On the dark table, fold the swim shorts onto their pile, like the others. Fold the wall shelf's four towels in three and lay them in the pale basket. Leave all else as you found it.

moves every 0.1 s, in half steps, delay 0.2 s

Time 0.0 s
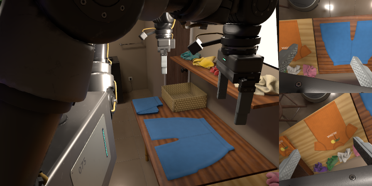C524 R549553341500600500510500599110e486492298 L523555437500600500510500599110e461493452

hold
B500500502
B500500507
B500500513
B500500520
B500500527
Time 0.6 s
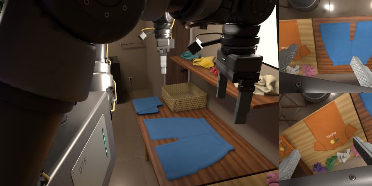C524 R549553343500600500509500600110e487492298 L522555437500600500509500600110e460493452

B500500534
L496500502 B500500539
R499500503 B500500545
B500500550
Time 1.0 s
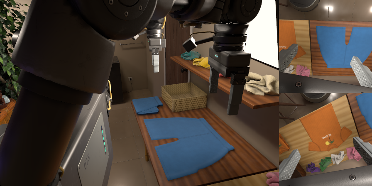C524 R548553353500600500500500600110e490492302 L513555445500600500500500600110e451493454

B500500555
B500500560
B500500566
L498500501 B500500569
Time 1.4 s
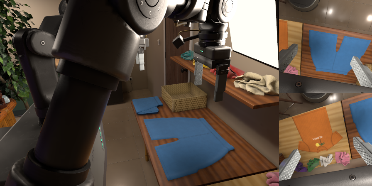C524 R545553371500600500485500599110e494492311 L495555456500600500484500599110e434493455

B500500573
B500500576
B500500579
R497498499 L497498499 B500500580
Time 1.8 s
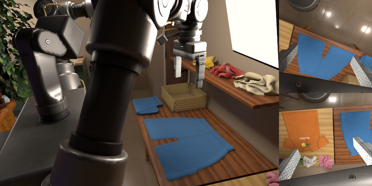C524 R535553394500600500464500593110e499492324 L468555466500600500464500593110e409493453

B500500582
B500500584
B500500584
B500500584
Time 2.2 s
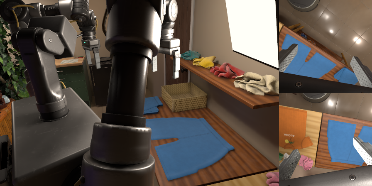C524 R518553417500600500442500581110e500492340 L435555471500600500442500581110e382493443

B500500584
B500500583
B500500582
B500500581
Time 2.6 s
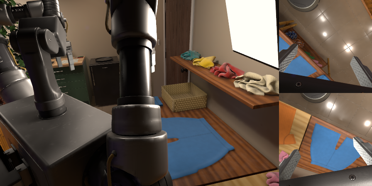C524 R496553435500600500423500564110e497492357 L402555466500600500423500564110e358493426

B500500577
B500500574
R502500499 B500500571
L502500499 B500500567
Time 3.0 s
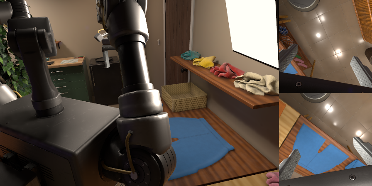C524 R471553447500600500410500544110e491492371 L372555455500600500410500544110e339493405

B500500563
R502500499 B500500557
B500500552
L503500501 B500500546
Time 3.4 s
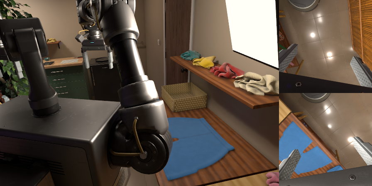C524 R448553452500600500403500525110e483492382 L350555440500600500403500525110e327494383

B500500541
B500500536
L503498501 B500500530
R503500501 B500500522
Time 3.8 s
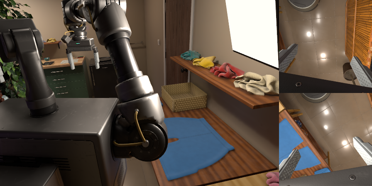C524 R433553453500600500401500512110e476492389 L337555428500600500401500511110e322494368

B500500516
R504500500 L504500503 B500500510
R504500500
L503500501
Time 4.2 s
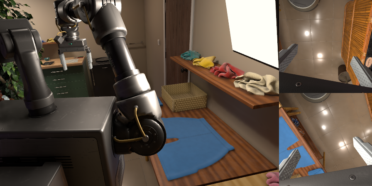C524 R426553452500600500400500505110e472492392 L332555421500600500400500505110e320493359

hold
hold
hold
hold
B504500500
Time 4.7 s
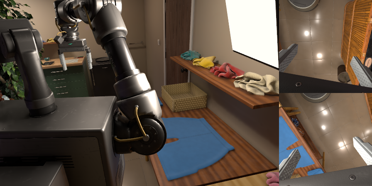C524 R426553452500600500400500505110e472492392 L332555421500600500400500505110e320493359

B511500500
B519500499
B525500498
B531500498
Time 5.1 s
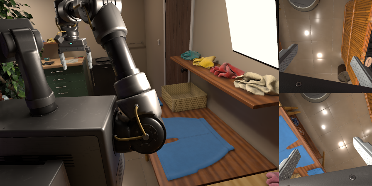C524 R426553454500600500400500505110e472492394 L332555423500600500400500505110e320493361

B538500497
B544500497
B549500497
B554500496
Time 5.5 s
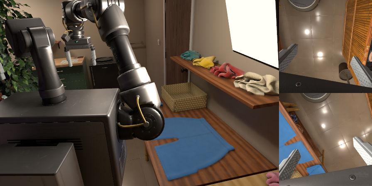C524 R427553470500600500400500506110e473492407 L333555439500600500400500505110e321493375

B558500496
B562500495
B567500495
B569500495
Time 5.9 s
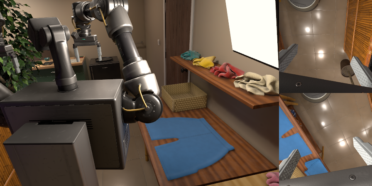C524 R430553494500600500400500507110e475492430 L336555464500600500400500506110e322493399

B570500495
B571499495
B572499495
B572500497
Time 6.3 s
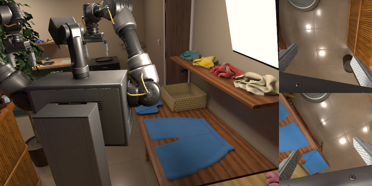C524 R434553525500600500400500508110e478492459 L339555497500600500400500508110e325493430

B572500497
B570500495
B569499495
B566499495
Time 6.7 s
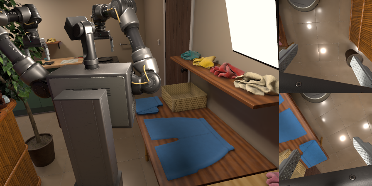C524 R438553556500600500400500509110e482492490 L343555529500600500400500509110e328493463

B562500497
B558500498
B553500497
B548500496
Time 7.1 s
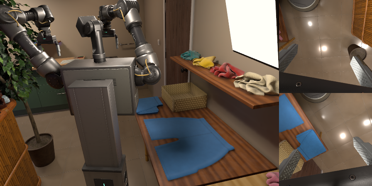C524 R443553585500600500401500511110e485492518 L347555559500600500401500510110e331493493

B543500497
B537500497
B530500498
B524500498
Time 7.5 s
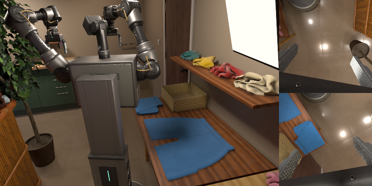C524 R446553605500600500401500512110e488492539 L350555580500600500401500511110e334493516

B518500499
B511500499
hold
hold
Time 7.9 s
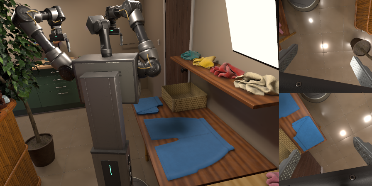C524 R448553615500600500401500512110e490492550 L352555590500600500401500512110e335493528

hold
hold
hold
hold
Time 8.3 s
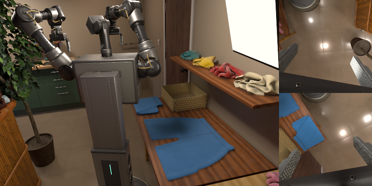C524 R448553614500600500401500512110e490492551 L352555590500600500401500512110e335493529

B500500499
B500500494
B500500485
B500500475
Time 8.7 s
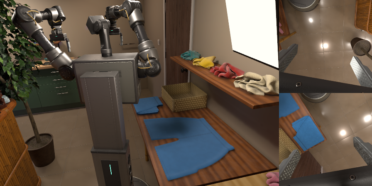C524 R448553615500600500401500512110e490492551 L352555591500600500401500512110e335493529

B500500465
R505500502 L506500504 B500500456
R505500502 B500500448
B500500440
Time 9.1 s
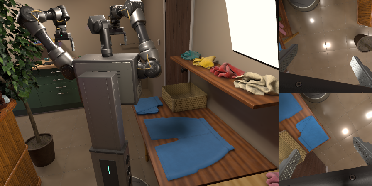C524 R457553614500600500402500521110e493492548 L360555598500600500402500521110e337493536

L502498499 B500500434
L502498499 B500500429
R504500498 B500500425
B500500421
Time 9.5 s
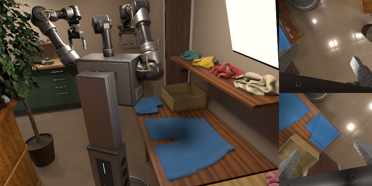C524 R479553610500600500408500539110e501492539 L380555613500600500408500538110e346493556

B500500421
B500500420
B500500421
B500500423
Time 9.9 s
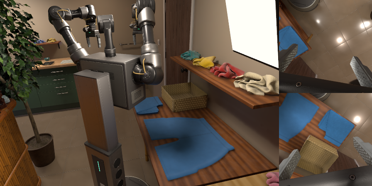C524 R504553600500600500420500559110e509492526 L409555626500600500419500559110e362493578

B500500427
B500500432
B500500438
B500500445
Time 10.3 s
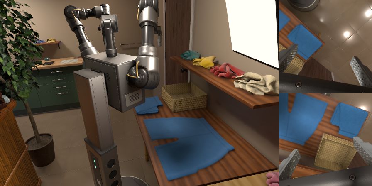C524 R526553585500600500435500576110e513492511 L439555632500600500435500576110e382493596

B500500454
R496500502 B500500462
L496500500 B500500471
B500500480
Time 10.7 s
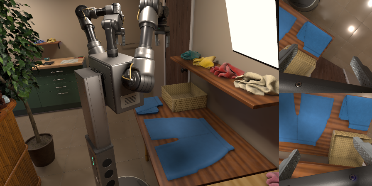C524 R538553571500600500448500585110e514492500 L460555631500600500448500585110e400493606

B500500491
hold
hold
B500500500
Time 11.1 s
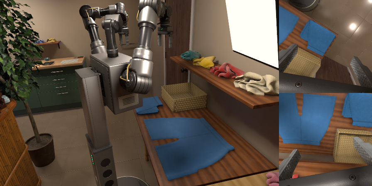C524 R541553567500600500452500588110e514492496 L466555631500600500452500588110e406493609

L502504504500502500500
L504512512501506497500
L507524523500512496500
L509536536498518492500
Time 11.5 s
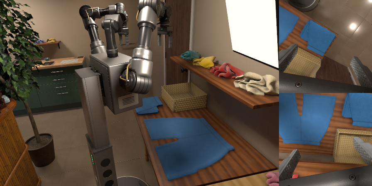C524 R541553567500600500452500588110e514492496 L466556631500600500453500588110e406493609

L512550547499524489500
L519562556501530484500
L525576559502534481500
L533588557502536477500
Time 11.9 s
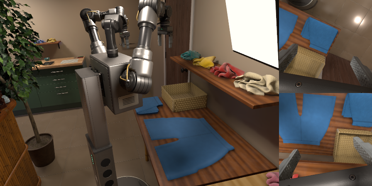C524 R541553567500600500452500588110e514492496 L468564639506600499466503594110e404499616

L541600556503538474500
L548608552505538471500
L554616545505536466500
L560622535506534463500
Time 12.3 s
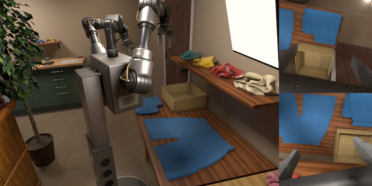C524 R541553567500600500452500588110e514492496 L475582650521598496491506599110e400513631

L565622523508530462500e482644567
L569620513510526462500e484650557
L571616503510520462500
L568608493510514462500
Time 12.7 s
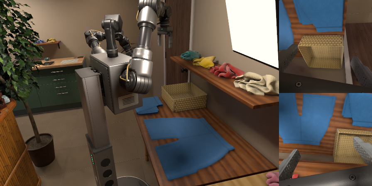C524 R541553567500600500452500588110e514492496 L487606657543590493515500599110e397537645

L564600486511510463500
L561590479510506466500
L557580476510500471500
L551572472507498474500
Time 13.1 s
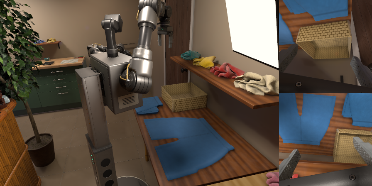C524 R541553567500600500452500588110e514492496 L500627656563577493523489597110e395566652

L545560473507496479500
L534552474507494483500
L527540478505494487500
L520532481502494490500
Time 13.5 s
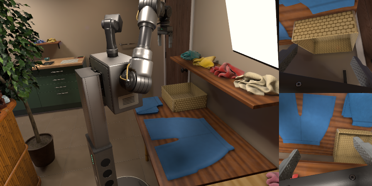C524 R541553567500600500452500588110e514492496 L510641651575566498519481596110e395590651

L513522487501496493500
L509512491503498496500
L503506496
hold
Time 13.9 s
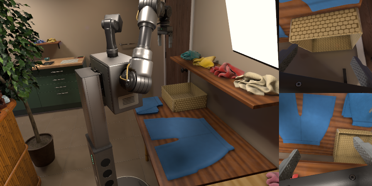C524 R541553567500600500452500588110e514492496 L513647647579561502515478596110e396603648

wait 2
L501500497
L503504496499498498500
L509512491500496496500
L513522485502494495500
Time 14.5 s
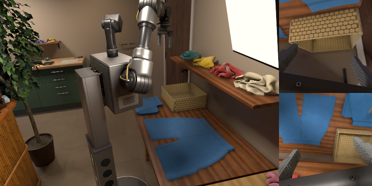C524 R541553567500600500452500588110e514492496 L513647647579561502515477596110e396604647

L517532476504494494500
L521540470503490492500
L523550460501486493500
L523556451502484495500
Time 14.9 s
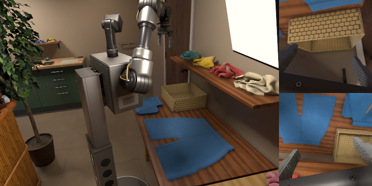C524 R541553567500600500452500588110e514492496 L516651644581558506511476596110e397611645

L522558445501482497500e517610427
L520562432497480499500e521614412
L515564423496478504500e524610401
L510562412491478509500e527600393
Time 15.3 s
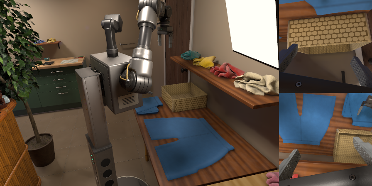C524 R541553567500600500452500588110e514492496 L520662635582555514500475597110e399630634

L507560405489480514500
L502556396487482518500
L499550394483486520500
L497542390481490521500e533558381
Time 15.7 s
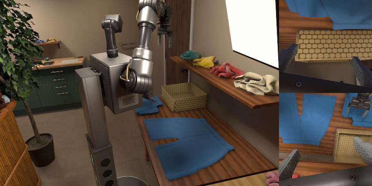C524 R541553567500600500452500588110e514492496 L523675619576561523487480597110e405651613

L494532394481494521500e534548383
L493524401480496519500e531536395
L494516411482498518500e529524414
L496510424485500514500e523516430
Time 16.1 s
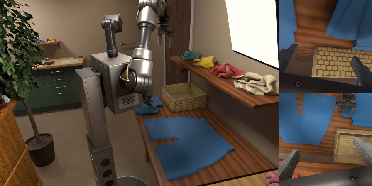C524 R541553567500600500452500588110e514492496 L522683597565573520482489598110e411663590

L496506442487502511500
L497502463492502506500
Le505502488
L500500496
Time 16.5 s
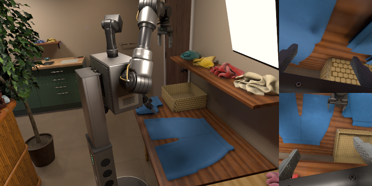C524 R541553567500600500452500588110e514492496 L521686582558581512482498598110e416666575

hold
hold
hold
hold
